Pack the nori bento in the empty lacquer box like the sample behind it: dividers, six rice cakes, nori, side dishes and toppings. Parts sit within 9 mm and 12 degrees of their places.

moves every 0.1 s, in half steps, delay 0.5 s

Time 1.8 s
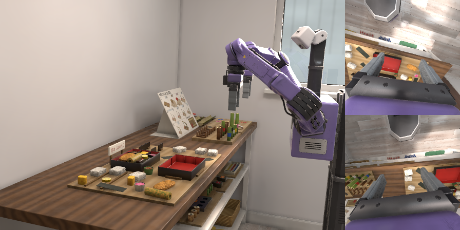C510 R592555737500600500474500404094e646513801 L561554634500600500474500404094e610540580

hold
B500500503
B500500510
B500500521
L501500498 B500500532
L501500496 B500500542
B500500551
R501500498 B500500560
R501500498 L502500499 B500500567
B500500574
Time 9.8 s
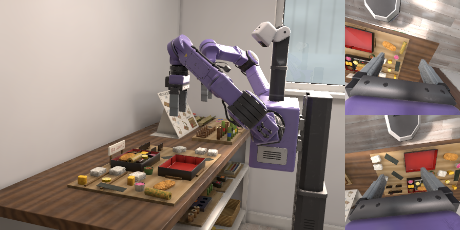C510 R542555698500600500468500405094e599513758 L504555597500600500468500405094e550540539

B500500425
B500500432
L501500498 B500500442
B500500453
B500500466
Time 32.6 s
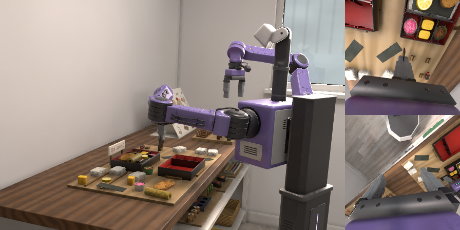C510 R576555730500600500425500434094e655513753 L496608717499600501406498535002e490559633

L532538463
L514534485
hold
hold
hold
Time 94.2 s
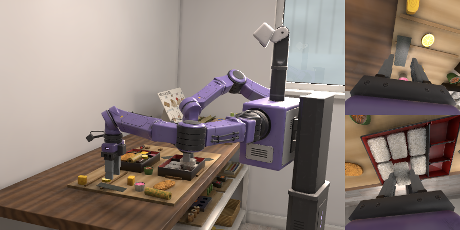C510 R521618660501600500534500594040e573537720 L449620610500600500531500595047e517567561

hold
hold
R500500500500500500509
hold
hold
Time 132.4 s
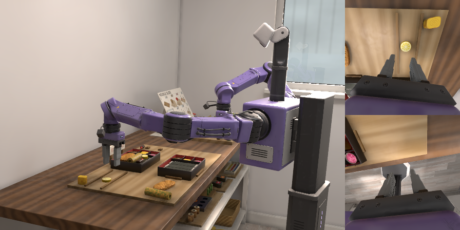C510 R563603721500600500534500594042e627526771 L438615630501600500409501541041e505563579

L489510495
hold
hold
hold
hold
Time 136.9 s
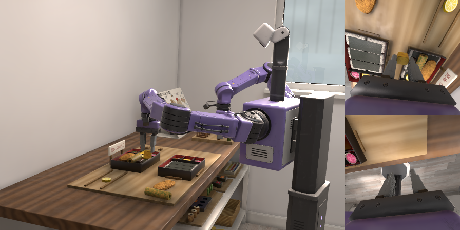C510 R563603721500600500534500594042e627526771 L484607665499600500404499528032e503555585

L598504567501504498500e500480587
L565524544e499500560
L535546524
L512560509
L503562503
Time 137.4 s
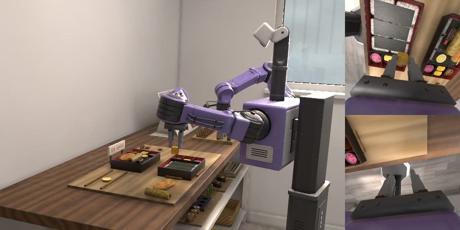C510 R563603721500600500534500594042e627526771 L513607685499600500405500533032e500549604

L500550500
L502538501
L500520500
hold
hold
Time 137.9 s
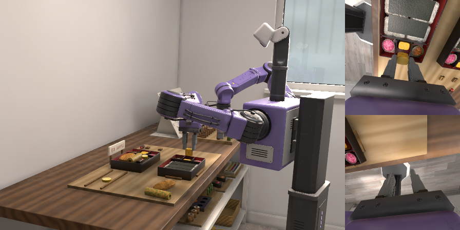C510 R563603721500600500534500594042e627526771 L524615692500600500406500534032e500551612

hold
hold
L501500498500502500500
L501500498500502500505
hold
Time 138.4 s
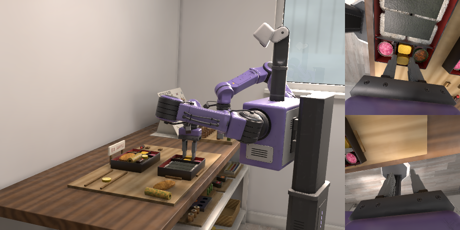C510 R563603721500600500534500594042e627526771 L524621692500600500406500534032e499554613

hold
hold
L501496498
L499482496e500496492
L495468486e501492482
L485464461e502492453
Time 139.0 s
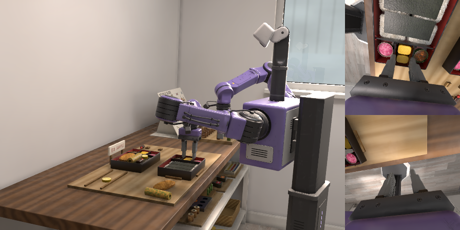C510 R563603721500600500534500594042e627526771 L524621692500600500406500535037e499554613

L474470427500500500521e505496417
L459484390e512508375
L449492363e526520347
L446498351e541530337
L449502354e555536347
L460510384e552534379
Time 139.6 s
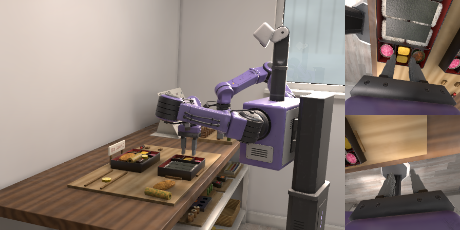C510 R563603722500600500534500594042e627526771 L522616687500600500406500535049e499553606

L472516416e543530416
L485516455
hold
L497504495
hold
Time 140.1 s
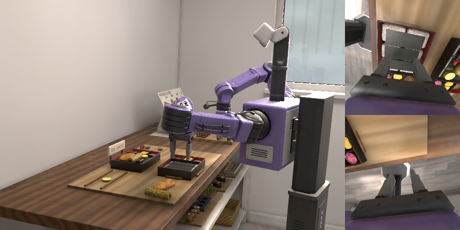C510 R563603721500600500534500594042e627526771 L511615658500600501406500535058e508558574

hold
hold
hold
L500510500
L500522500
L500530500
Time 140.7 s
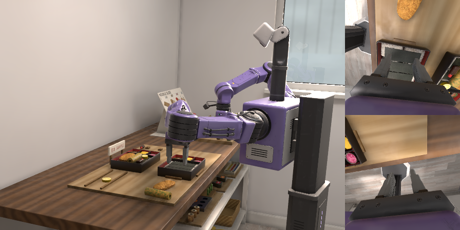C510 R563603721500600500534500594042e627526771 L509617653500600500406500535058e511561569

L498530499
L500524500
L500520500
L500512500
L501506498
L499504496
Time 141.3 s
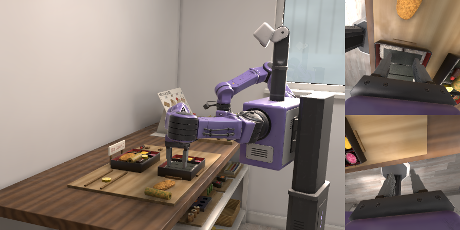C510 R563603721500600500534500594042e627526771 L509621653500600500406500535058e510562569

L496504491
L495502488
L495502486
L497502489
L498500493
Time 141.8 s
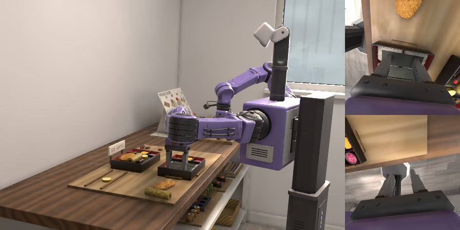C510 R563603721500600500534500594042e627526771 L509623653500600500406500535058e510562569

L499490498
L501478498
L500466500
L500460500
L500470500
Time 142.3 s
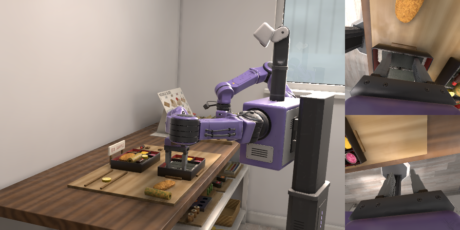C510 R563603721500600500534500594042e627526771 L508623651500600500406500535058e512563567

hold
L500496500
hold
hold
hold
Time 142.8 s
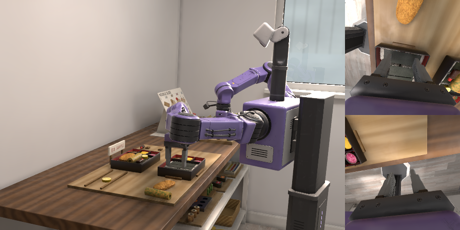C510 R563603721500600500534500594042e627526771 L508617650500600500406500535058e512561567

hold
L494492484500504500500
L487484462500510500500
L475484421500520500500
L463490387500528500500
L457500363500532500500
L454510360500534500500
L463524383499528502500
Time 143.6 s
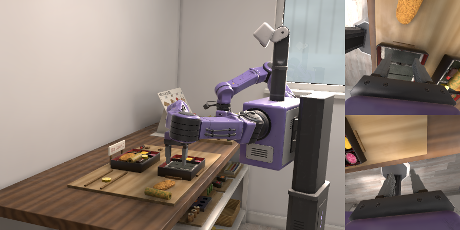C510 R563603721500600500534500594042e627526771 L508616649500600500407500536058e514562565

L472536416498522501500
L486530453
hold
hold
L500502500
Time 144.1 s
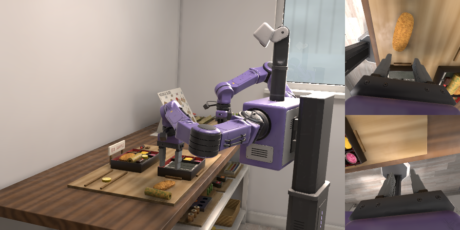C510 R563603721500600500534500594042e627526771 L500615625500600501416500554058e534571547

hold
hold
hold
L500514500500500500497
L499528502500502500496
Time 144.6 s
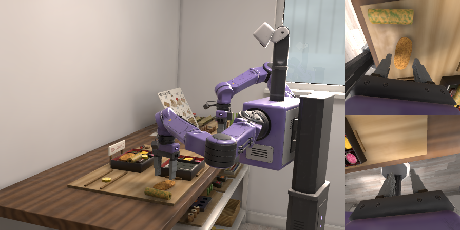C510 R563603721500600500534500594042e627526771 L497620617500600500420500560058e539574545

L499540502
L498544501
L498538499
L500530500
L501518498
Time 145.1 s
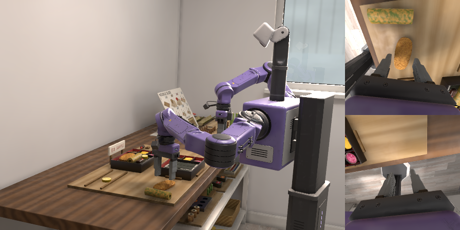C510 R563603721500600500534500594042e627526771 L497622617500600500420500560058e539574545

hold
hold
hold
L501500502500500500497
hold
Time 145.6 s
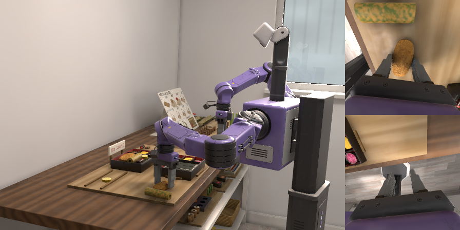C510 R563603721500600500534500594042e627526771 L497629617500600500420500560054e539574545

L500500500500500500497
L500500500
hold
hold
L501484504500498500497
L501466511500498500496
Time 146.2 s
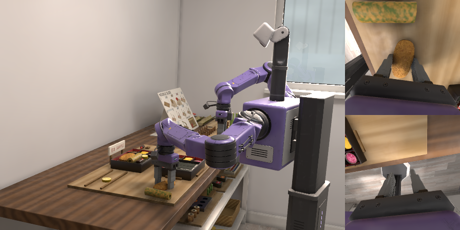C510 R563603721500600500534500594042e627526771 L497630617500600500420500560051e539574545

L507434537500494500500
L512414565500488500500
L518418604500482500500
L523438634500476500496
L526466652501474498509
L527484656502472499500e391442622
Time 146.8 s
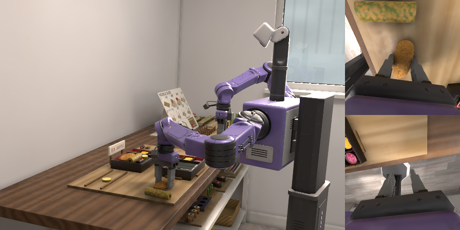C510 R563603721500600500534500594042e627526771 L497627618500600500420500560047e537573545

Re502498499 L527496648502474499497e408454623
L524502630502478501509
L518510596502484501500
L511522559502490501500
L505534528502494501500
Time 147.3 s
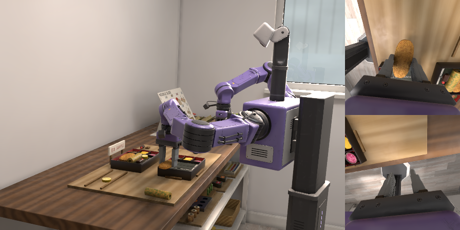C510 R563603721500600500534500594042e627526771 L501613642500600499412500547046e515561563

L500542508
L499542502
L500534500
L500520500
hold
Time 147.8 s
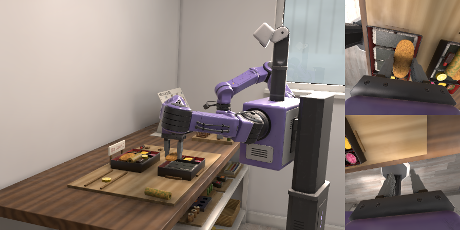C510 R563603721500600500534500594042e627525770 L505614664500600499407500536046e505556580

hold
hold
hold
L500500500500500500510
L500500500500500500506
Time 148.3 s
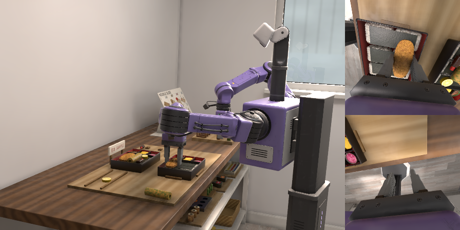C510 R563603721500600500534500594042e627526770 L505622665500600500406500534046e504559581

hold
hold
L500490500
L500474500
L495458497500504500500
L484448492500512500500
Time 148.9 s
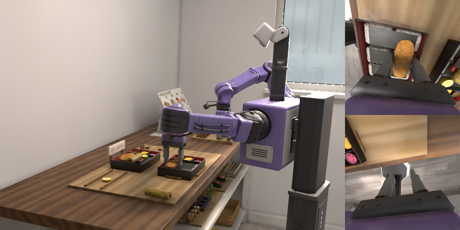C510 R563603721500600500534500594042e627526770 L505622665500600500406500534052e504559581

L457454476500530500500e510502476
L424472459500552500500e515516465
L392490441500574500497e517530459
L370500429500590500500
L357500421500598500497
L353502420499600502500
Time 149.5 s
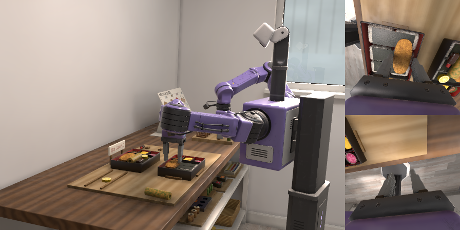C510 R563603721500600500534500594042e627525770 L504615664500600500407500538052e505556579

L352500420499602502497
L352500420501602502500
L355506421501600502500
L361514424501596502500e486518521
L380526436499584504500e482522528
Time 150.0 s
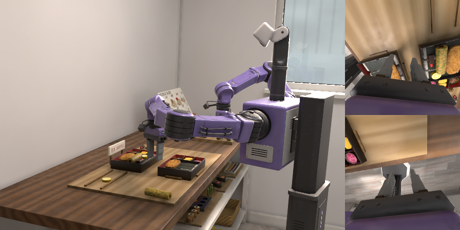C510 R563603721500600500534500594042e627525771 L483613653501600500437500578046e508561573

L409540451499564504500
L444540471499540504500
L473528487499520502500
hold
hold
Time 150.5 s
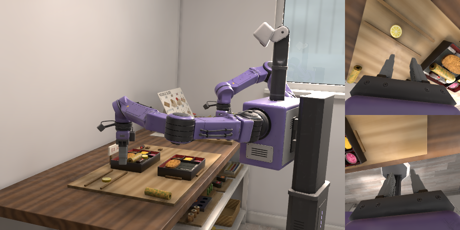C510 R563603721500600500534500594042e627525771 L450614635501600501511499599043e507564574

hold
hold
hold
hold
L500512500
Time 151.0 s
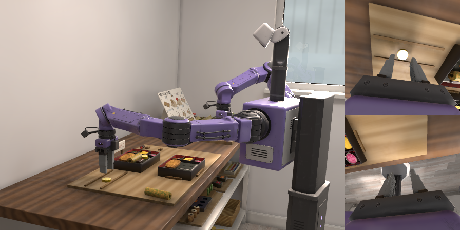C510 R563603721500600500534500594042e627526770 L440620629501600500534499594043e506567577

L502528501
L502542501
L501544502
L500538500
L500530500
L500518500
hold
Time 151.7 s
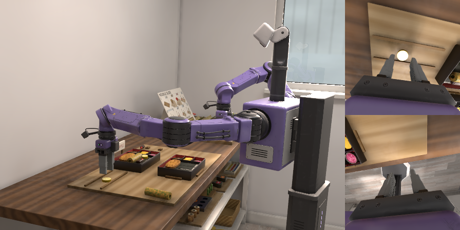C510 R563603721500600500534500594042e627526770 L440623630500600500534500594043e506567577

hold
hold
L500500500499500502497
L500500500499500502496
hold
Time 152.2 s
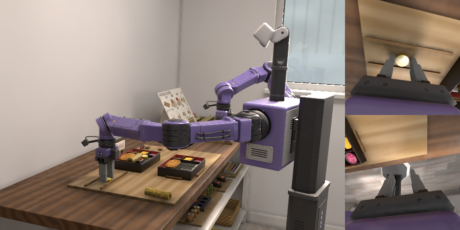C510 R563603721500600500534500594042e627526770 L440630630501600500534500594043e505569577

L500500500500500500497
hold
L500500500500500500497
hold
hold
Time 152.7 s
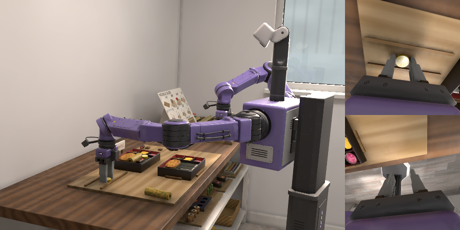C510 R563603721500600500534500594042e627526770 L440630630500600500534500594039e506569577

hold
hold
L502484501
L506464502500498500500
L522428510500488500500
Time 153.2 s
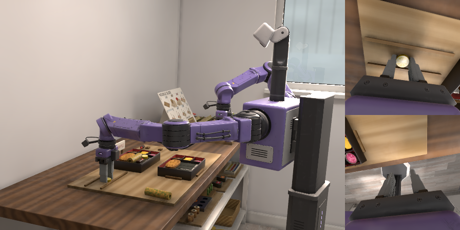C510 R563603721500600500534500594042e627526770 L440630630500600500534500594034e506569577

L546404522500476500500
L582408542501456498500
L613430559501440498500e515482475
L637464569501426498500
L648484574501420498500
L652496575501418498500
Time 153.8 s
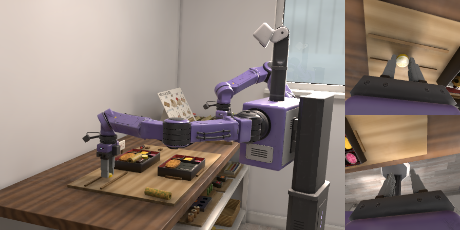C510 R563603721500600500534500594042e627526770 L442623630500600500531500595034e506567576

L653500577501418498500
L655500578499418498500
L655500578501418498500e484482531
L653500577501418496500
L653502577501418496500
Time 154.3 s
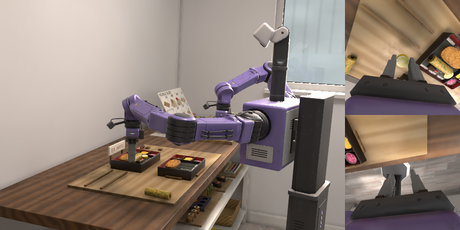C510 R563603721500600500534500594042e627526770 L470611645499600500480499598034e509563570

L650502575501420496500
L641502570501426498500e473460580
L612512554501440498500
L581526540501456498500
L544544522
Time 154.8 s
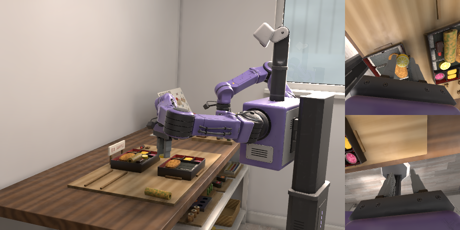C510 R563603721500600500534500594042e627525770 L501611661499600500428499570034e506558577

L520552509
L508548502
L502536501
L502520501
L500510500
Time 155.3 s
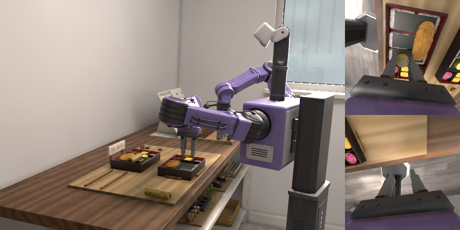C510 R563603721500600500534500594042e627525770 L523615672499600500407499536034e502552591

hold
hold
hold
L500500500500498500505
hold
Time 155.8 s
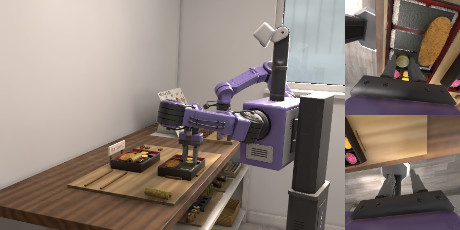C510 R563603721500600500534500594042e627525771 L524622672500600500406500535034e501555592

L500496500
L500484500
L500470500
L500458500e505484497
L502456501e504486499
L500468500
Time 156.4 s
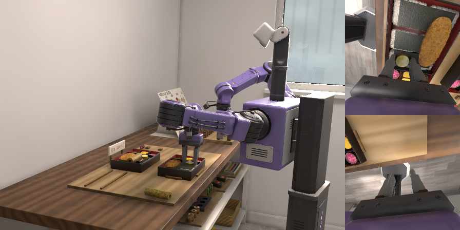C510 R563603721500600500534500594042e627525771 L524622672500600500406500534039e501555592

hold
L500496500
hold
hold
B500500503
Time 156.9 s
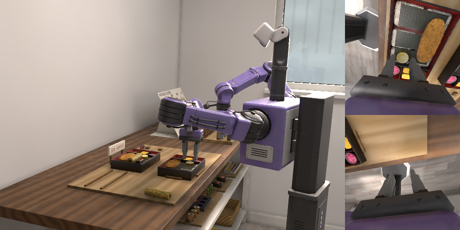C510 R563603721500600500534500594042e627525771 L524615672500600500406500534039e502552591

B500500514
B500500529
L499500498 B500500546
L499500496 B500500558
R499500498 L499500496 B500500568
R499500498 B500500574
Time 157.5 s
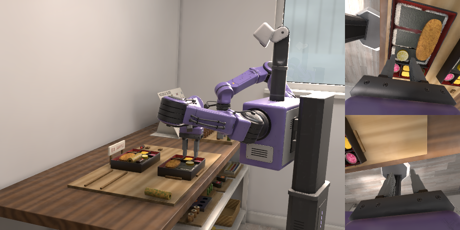C510 R563603721500600500534500594042e626525771 L524614672500600500406500534039e503552590

B500500578
B500500577
B500500573
B500500565
B500500555
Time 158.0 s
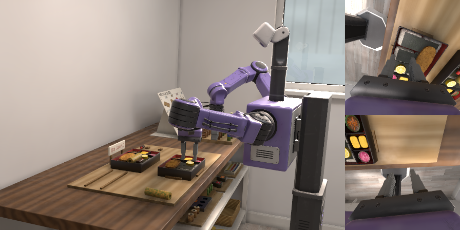C510 R551603709500600500516500599042e601525769 L522614653500600500401500516039e518552567

B500500542
B500500526
R501500502 B500500511
R501500504 L499500504
hold
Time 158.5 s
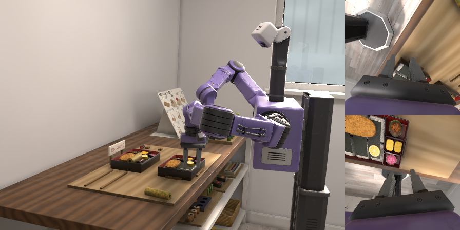C510 R538603690500600500491500600042e573525761 L524614629500600500400500490039e541552545

hold
hold
R498500501500502500483 L499500498500498500497
R489500512500508500500 L488500489500490500500
R474500528500520500500 L473500476500478500500
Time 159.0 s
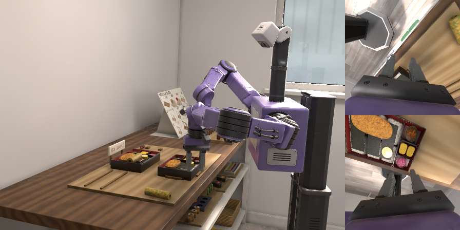C510 R536603685500600500484500599042e568525759 L526614623500600500401500484039e546552541

R447500559500540500500 L445500450500456500500
R424500585500560500500 L418500427500436500500
R404500607500576500500 L396500407500420500500e533510467
R392500619502584501500 L389500396500410500500e527514474
R389500624502586501500 L387506396498410499500
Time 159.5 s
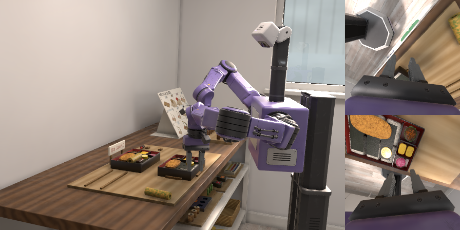C510 R535603686500600500486500599042e569526760 L525614622500600500402500481036e547552541

R386500625502588501500 L393514402498414499500
R386500625502588501500 L415526422498432499500
R386500627502588501500 L440536445499452502500
R386500627502588501500 L469530469499474502500
R386500627502588501500
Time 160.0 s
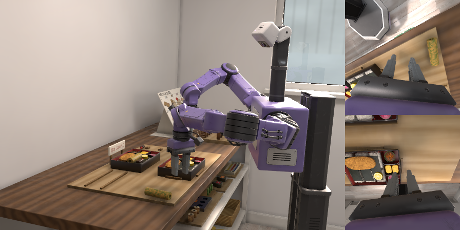C510 R520603703501600499527501596025e572530766 L509614608500600501419501442036e552553536

R386506625503588503500 L497504497
R389520624503588503500
R390552620503584503500
R396580611502580501500
R417590588502562501500
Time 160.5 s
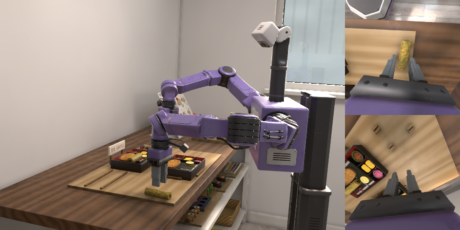C510 R494603731501600499583500556025e568534766 L492620592500600500454500411036e553555535

R442576563501544502500
R469546533501524502500
R486520515
R496504501501504502500
hold
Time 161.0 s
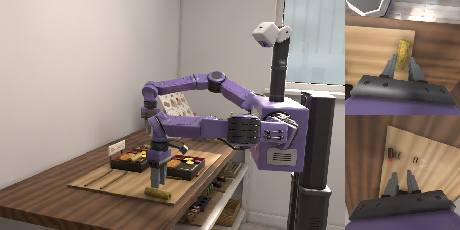C510 R472612756501600499600499499025e552545757 L492620592500600500455500411036e553555535

hold
hold
hold
R500500500500500500482
hold
